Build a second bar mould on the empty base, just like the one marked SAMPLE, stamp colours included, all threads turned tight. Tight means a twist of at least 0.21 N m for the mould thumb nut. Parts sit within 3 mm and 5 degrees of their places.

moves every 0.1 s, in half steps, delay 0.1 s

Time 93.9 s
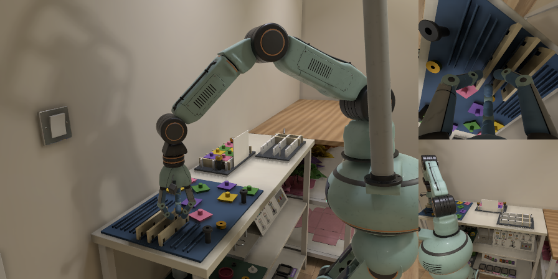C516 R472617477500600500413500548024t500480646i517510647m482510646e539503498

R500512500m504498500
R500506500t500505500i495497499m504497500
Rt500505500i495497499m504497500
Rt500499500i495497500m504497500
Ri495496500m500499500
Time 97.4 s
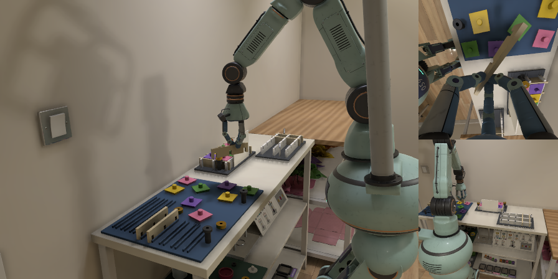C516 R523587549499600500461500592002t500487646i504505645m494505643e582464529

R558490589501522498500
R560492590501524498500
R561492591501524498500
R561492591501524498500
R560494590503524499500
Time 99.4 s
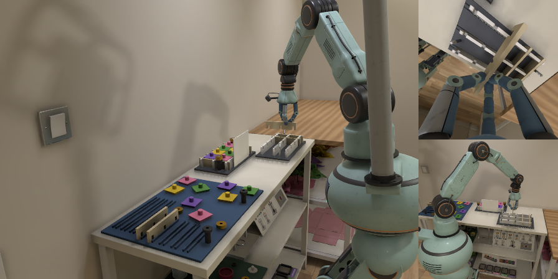C516 R589594645500600500545500589002t500487646i504505645m494505643e599481576

R510546515
R503532504
R499520502500500500500
R498510499
R500506500
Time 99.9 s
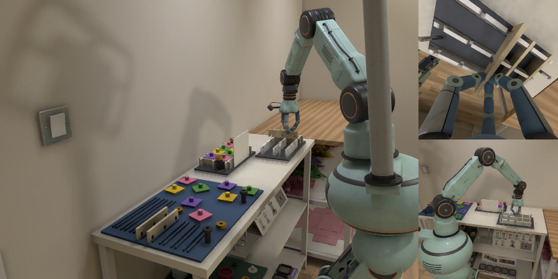C516 R592605650500600500549500587002t500487646i504505645m494505643e600488583

R500502500
hold
hold
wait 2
R500502500502498501500
R498504499501498503500
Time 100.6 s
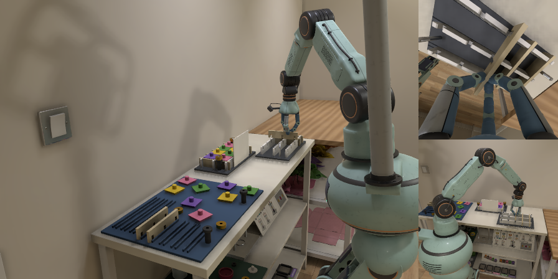C516 R592606650500600500549500587002t500487646i504505645m494505643e599488583

R497506501503498504500
R497508501503498504500
R498510499501498503500
R500510500
R500510500
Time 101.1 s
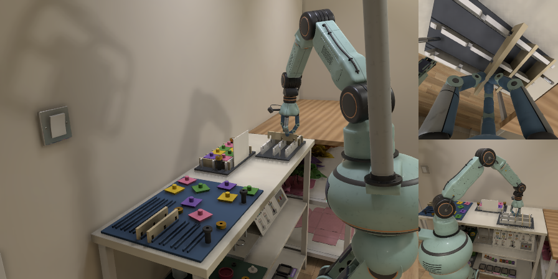C516 R591608650497600502547500588002t500487646i504505645m494505643e600489583

R500510500
R500510500
R500510500
R500510500
R500510500
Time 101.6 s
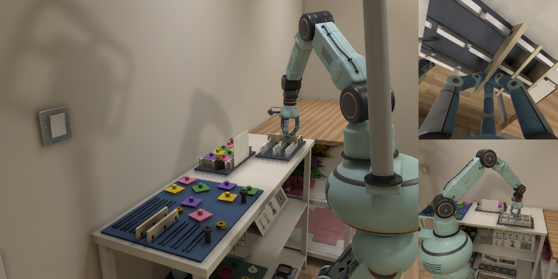C516 R591611650497600502547500588002t500487646i504505645m494505643e600490584

R500510500
R500510500
R500510500
R500510500
R500510500
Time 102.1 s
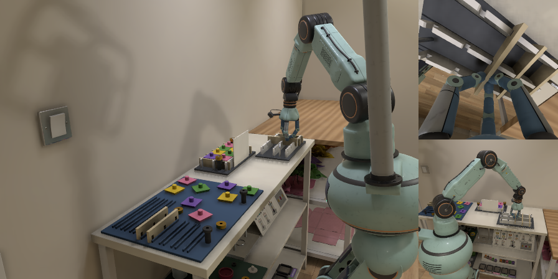C516 R591614650497600502547500588002t500487646i504505645m494505643e599492586

R500510500
R500510500
R500510500
R500510500
R500508500
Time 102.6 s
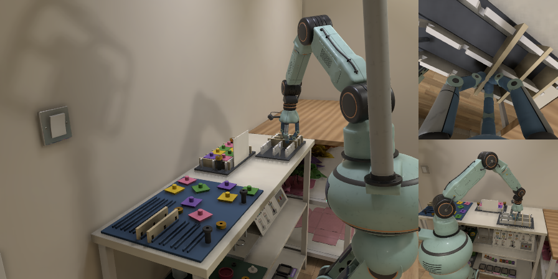C516 R591617650497600502547500588002t500487646i504505645m494505643e599494587

R500506500
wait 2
Rt500522486i475483477m524485480
R500500500t500508497i490494494m509494495
Rt500499500i501500500m499500500
Rt500497500i503501500m498501500
R500498500t500496499i504502499m497502499
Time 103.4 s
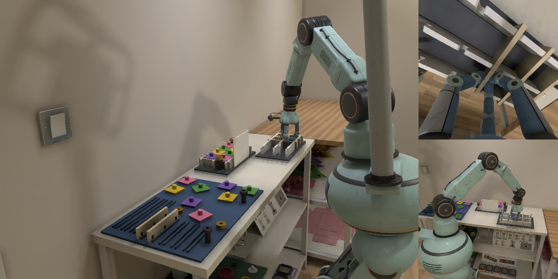C516 R591617650497600502547500588004t500486646i504506646m493505644e599494587

hold
R498496499t500498500m498501500
R498496499t500501500
Rt500502500
hold
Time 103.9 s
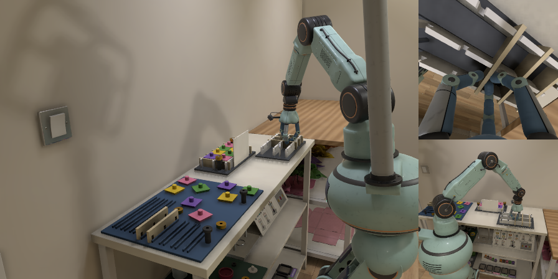C516 R591617650497600502547500588012t500482646i508508645m490508644e599494587

hold
R500492500
R500482500t500498501i506502501m497501501
R499470497500498500500t500497501i508503501m495502502
R494464490t500497501i508502501m494502502
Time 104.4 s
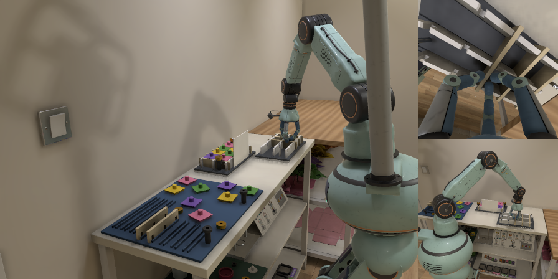C516 R591614650497600502547500588013t500483646i511508646m489508644e599493586

R481464473500494500500
R465468455500488500500t500498500m497501501
R452476439498482499500
R443482425498480499500t500499500
R438486418498478499500
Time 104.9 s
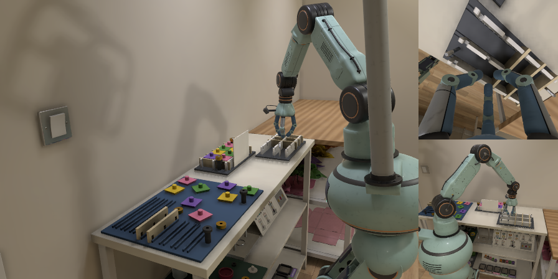C516 R582606638497600501537500593023t500480646i517510646m484510646e596484577

R436490414498478499500
R436496414500478500500
R436498414500476500500
R434498413497476501500
R434498413497478501500
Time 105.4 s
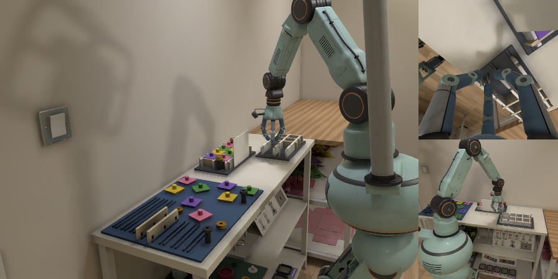C516 R565604614498600501516499599023t500480646i517510646m483510646e588475564

R436500414498478499500
R436500414500476500500
R438500415499476502500
R436500414497478501500
R434500413497478501500
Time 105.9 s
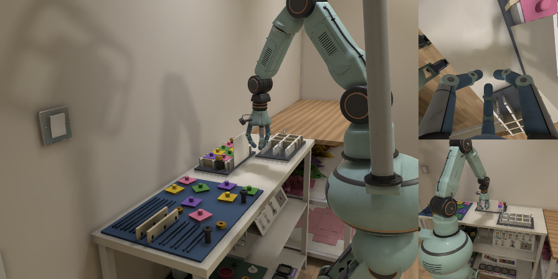C516 R547604590498600501494499600023t500480646i517510646m483510646e581472552

R433500415497478501500
R435500416500478500500
R434500413500476500500
R436498414497476501500
R436500414497478501500
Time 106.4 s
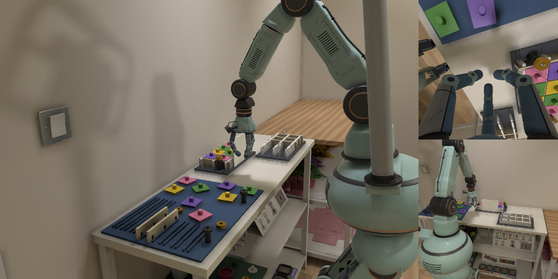C516 R528604566499600501472499596023t500480646i517510646m483510646e574471541

R436500414499478502500
R434500413500476500500
R436500414498478499500
R433500415497478501500
R433502415497476501500
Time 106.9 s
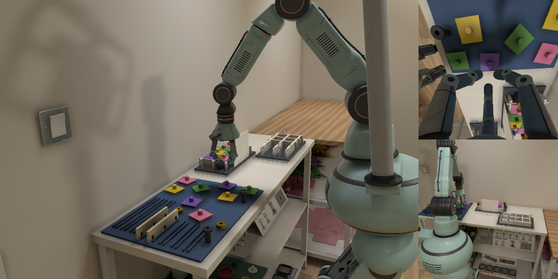C516 R510604542500600500452500588024t500480646i517510646m483510646e565474531

R436502414499476502500
R438502415499478502500
R436502414500478500500
R434504413500478500500
R434504413499476502500
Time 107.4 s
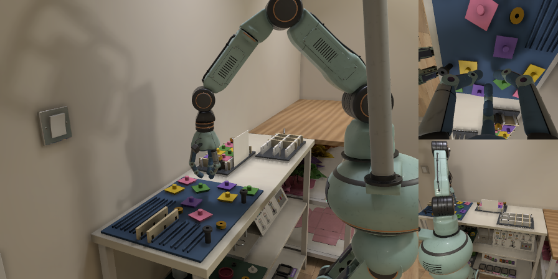C516 R492604518500600501434500575024t500480646i517510646m483510646e555480521

R435506416497476501500
R436508414498478499500
R436510414500478500500
R438514418499478502500
R445518426499480502500
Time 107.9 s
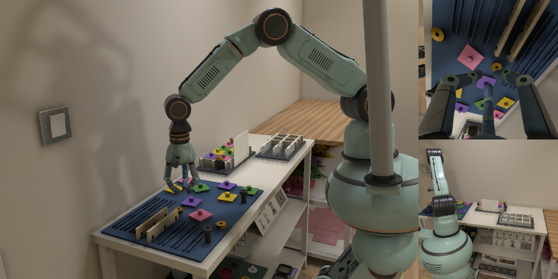C516 R474606495501600500419500559024t500480646i517510646m483510646e544492509

R453520437499484502500
R465524455499488502500
R479528472499492502500
R491524488
R497516496
